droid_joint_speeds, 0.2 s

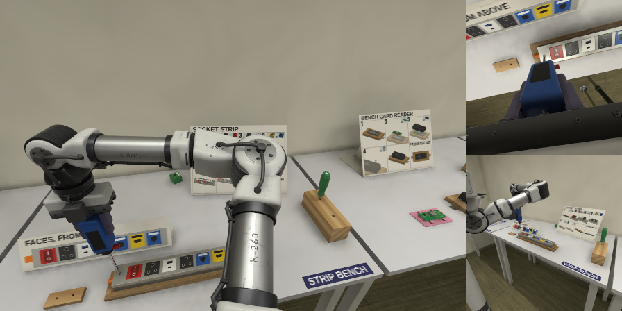R joints 28 108 -82 106 -71 93 81, 652 220 232, -1 0 -100, -2 -100 0, 42. Torso joints 682. Base. Camera 258 -19 646, 83 -18 -53, -21 -98 0

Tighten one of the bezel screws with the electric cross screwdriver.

[0.00, -0.02, -0.02, 0.01, -0.02, -0.02, 0.00, 0.71, 0.000, 0.000, 0.000, 0.00]
